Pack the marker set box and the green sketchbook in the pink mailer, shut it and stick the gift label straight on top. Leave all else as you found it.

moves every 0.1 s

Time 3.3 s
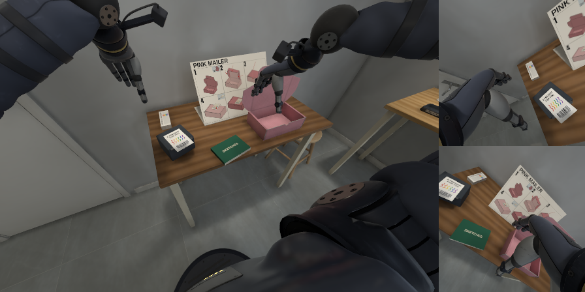C547 R537565360500600500452500588096t515488623i521606624m504606625r487607622l472604602e612511289 L441554357500600500548500412096t515512623i521394624m504394625r487393622l472396602e404535277

hold
R500498500 L500498500
R500493500e500493500 L500493500e500493500
R500486500e500485500 L500486500e500486500
R500480499e500480500 L500480499e500480500
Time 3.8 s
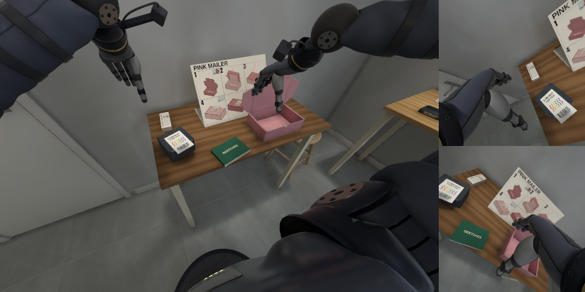C547 R537565360500600500452500588096t515488623i521606624m504606625r487607622l472604602e612511289 L441553357500600500548500412096t515512623i521394624m504394625r487393622l472396602e404535277

R500476499e500479500 L500475499e501477500
R500474500e500478500 L500474500e501476500
R500476500e500478500 L500476500e501477500
R500479500e500479500 L500479500e500479500
R500480500e500479500 L500480500e500480500
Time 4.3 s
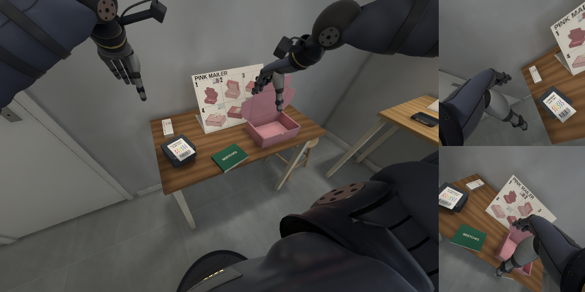C547 R537563360500600500452500588096t515488623i521606624m504606625r487607622l472604602e612512289 L441552357500600500548500412096t515512623i521394624m504394625r487393622l472396602e404535277

R500478500e500479500 L500479500e500479500
R500479499e500479500 L500479499e500479500
R499480499e500479500 L500479499e500479500
R499480500e500479500 L500480500e500480500
R500479500e500480500 L500479500e500480500
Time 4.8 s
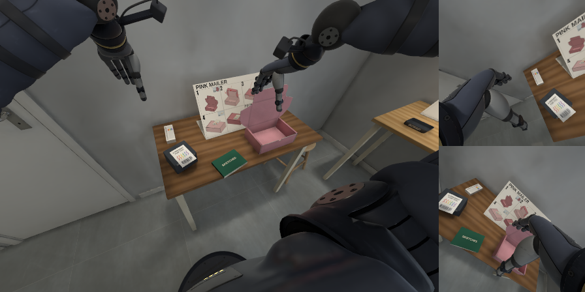C547 R537563360500600500452500588096t515488623i521606624m504606625r487607622l472604602e612512289 L441552357500600500548500412096t515512623i521394624m504394625r487393622l472396602e404535277

R500480500e500480500 L500480500e500480500
R500483500e500481501 L500484500e499482500
R500490500e500484501 L500490500e498487500
hold
hold
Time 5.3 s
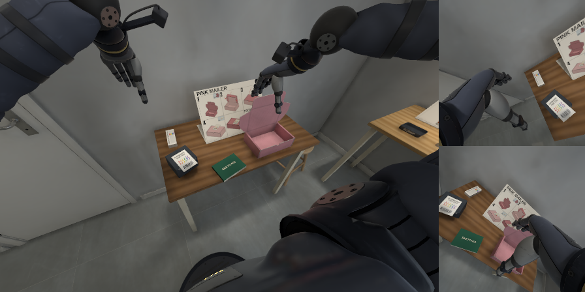C547 R537565360500600500452500588096t515488623i521606624m504606625r487607622l472604602e612511290 L441554357500600500548500412096t515512623i521394624m504394625r487393622l472396602e404535278

R500499500
hold
hold
B500500499
B500500495
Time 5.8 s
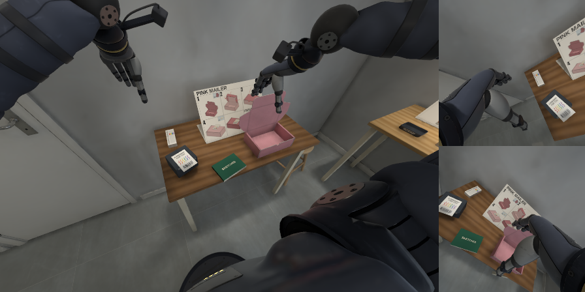C547 R537565360500600500452500588096t515488623i521606624m504606625r487607622l472604602e612511290 L441554357500600500548500412096t515512623i521394624m504394625r487393622l472396602e404535277

B500500487
B500500478
B500500470
R502500500 B500500463
B500500456
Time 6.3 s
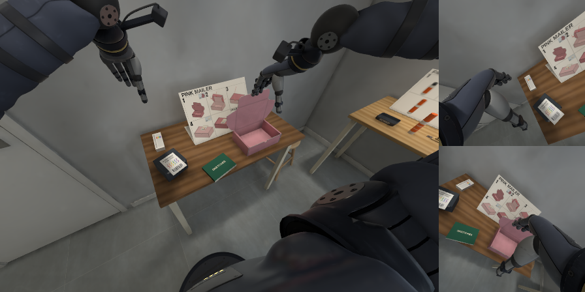C547 R537565360500600500452500588096t515488623i521606624m504606625r487607622l472604602e611511291 L441554357500600500548500412096t515512623i521394624m504394625r487393622l472396602e403535276

R501500499 L501499500 B500500449
B500500442
B500500437
B500500432
R501499500 L501500500 B500500428
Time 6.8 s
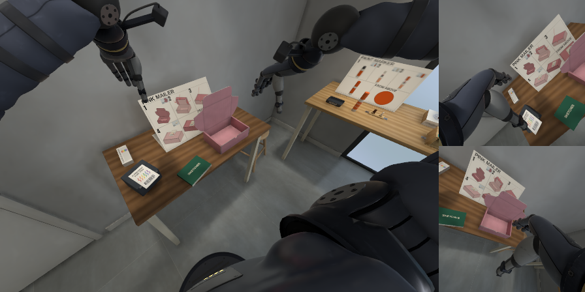C547 R537565360500600500452500588096t515488623i521606624m504606625r487607622l472604602e611511292 L442554357500600500548500412096t515512623i521394624m504394625r487393622l472396602e403535275

B500500424
B500500422
B500500419
B500500418
B500500418
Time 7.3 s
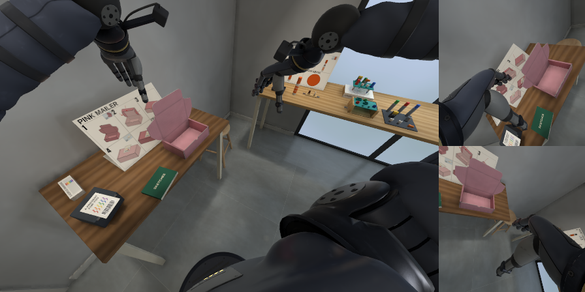C547 R538565360500600500452500588096t515488623i521606624m504606625r487607622l472604602e610511292 L442554357500600500548500412096t515512623i521394624m504394625r487393622l472396602e403535274

R500500499 B500500418
B500500419
B500500421
B500500424
B500500428
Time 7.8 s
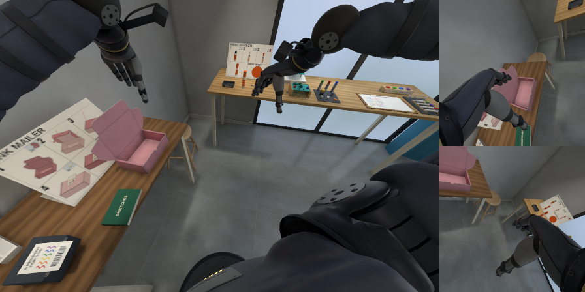C547 R538565360500600500452500588096t515488623i521606624m504606625r487607622l472604602e610511292 L442554357500600500548500412096t515512623i521394624m504394625r487393622l472396602e403535275

B500500432
B500500437
B500500443
B500500450
L499500499 B500500456
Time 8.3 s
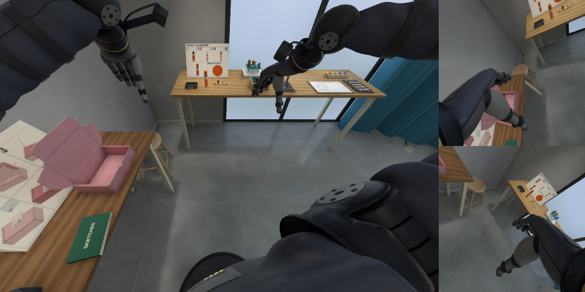C547 R538565360500600500452500588096t515488623i521606624m504606625r487607622l472604602e611511291 L442554357500600500548500412096t515512623i521394624m504394625r487393622l472396602e403535276

R498499500 B500500463
B500500471
L498500499 B500500479
B500500487
R498500500
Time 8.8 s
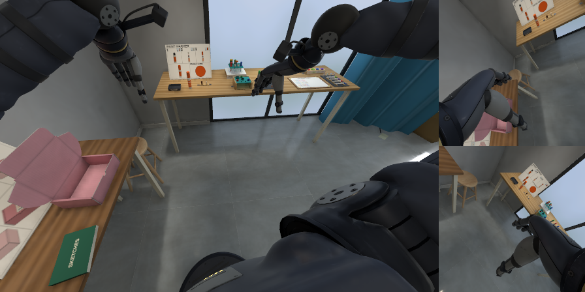C547 R537565360500600500452500588096t515488623i521606624m504606625r487607622l472604602e612511289 L441554357500600500548500412096t515512623i521394624m504394625r487393622l472396602e404535277

B506500499
B518500501
L498501502 B530500501
B541500500
B550500500
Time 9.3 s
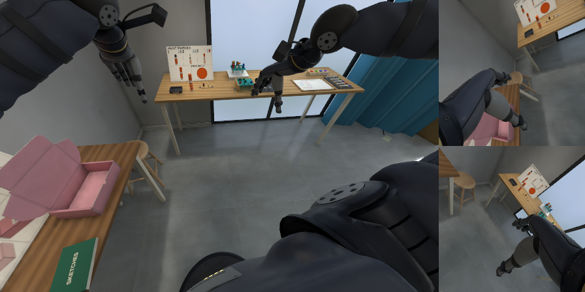C547 R537565361500600500452500588096t515488623i521606624m504606625r487607622l472604602e613511287 L441553357500600500548500412096t515512623i521394624m504394625r487393622l472396602e405535275

R499501502 B557500500
B562500500
B564500500
B562500500
B558500499
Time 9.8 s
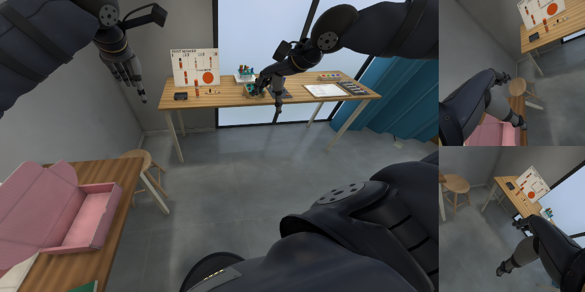C547 R537565360500600500452500588096t515488623i521606624m504606625r487607622l472604602e614511286 L441554356500600500548500412096t515512623i521394624m504394625r487393622l472396602e406535274

B552500499
B544500500
B534500500
B522500500
B510500500
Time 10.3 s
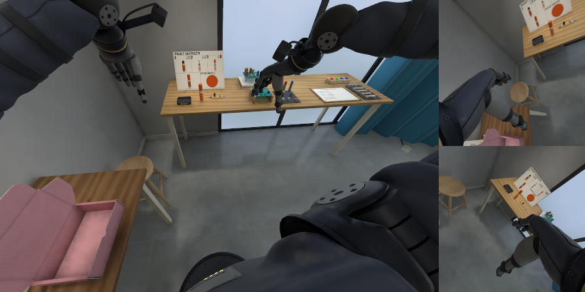C547 R537565360500600499452501588096t515488623i521606624m504606625r487607622l472604602e613511288 L441554356500600500548499412096t515512623i521394624m504394625r487393622l472396602e405535276

B502500504
B499500513
B499500524
R497500501 L497501501 B500500533
B500500542
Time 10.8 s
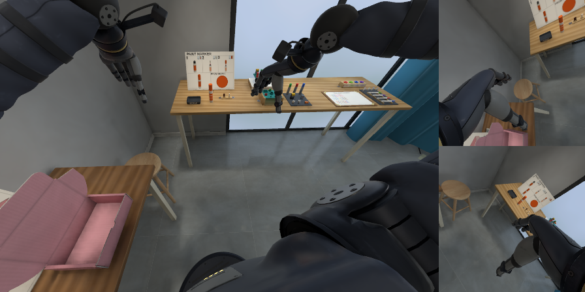C547 R537565360500600500452500588096t515488623i521606624m504606625r487607622l472604602e613511288 L441554357500600500548500412096t515512623i521394624m504394625r487393622l472396602e405535279

L497501501 B500500550
L499499498 B500500557
R499499498 B500500564
B499500569
L498500500 B500500574
